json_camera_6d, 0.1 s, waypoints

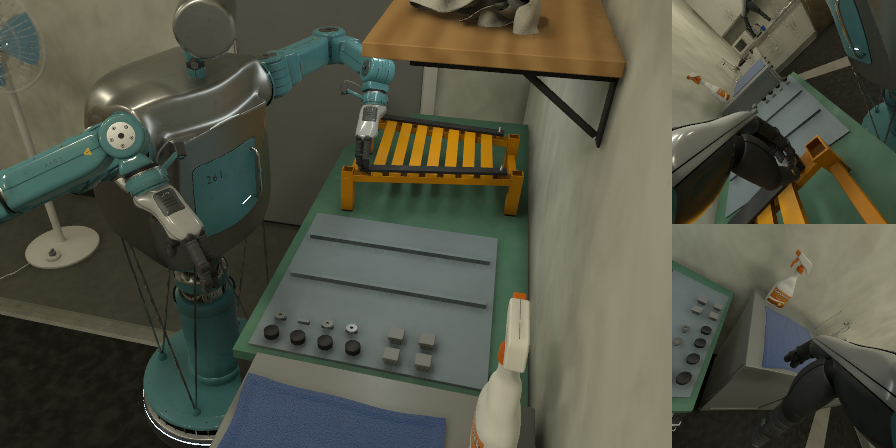R -233 68 945, 1 82 57, 69 41 -60, 96, tips 15 -12 123, 21 106 124, 4 106 125. L 72 -160 1481, 1 82 57, 16 -56 81, 14, tips 15 -32 124, 24 -61 126, 6 -62 125. Base. Camera 852, -1 -82 -57
{"right": {"position": [-0.233, 0.068, 0.945], "rotation": [0.725, -0.396, 0.563, 0.688, 0.406, -0.601], "gripper": 0.096, "thumb": [0.015, -0.012, 0.123], "index": [0.021, 0.106, 0.124], "middle": [0.004, 0.106, 0.125]}, "left": {"position": [0.072, -0.160, 1.481], "rotation": [-0.986, -0.085, 0.140, 0.164, -0.561, 0.812], "gripper": 0.014, "thumb": [0.015, -0.032, 0.124], "index": [0.024, -0.061, 0.126], "middle": [0.006, -0.062, 0.125]}, "base": [0.000, 0.000, 0.000]}

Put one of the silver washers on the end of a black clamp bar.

{"right": {"position": [-0.234, 0.067, 0.945], "rotation": [0.725, -0.396, 0.563, 0.688, 0.406, -0.602], "gripper": 0.096, "thumb": [0.015, -0.012, 0.123], "index": [0.021, 0.106, 0.124], "middle": [0.004, 0.106, 0.125]}, "left": {"position": [0.072, -0.158, 1.482], "rotation": [-0.988, -0.079, 0.134, 0.155, -0.562, 0.813], "gripper": 0.000, "thumb": [0.016, -0.040, 0.123], "index": [0.023, -0.057, 0.124], "middle": [0.006, -0.061, 0.124]}, "base": [0.000, 0.000, 0.000]}
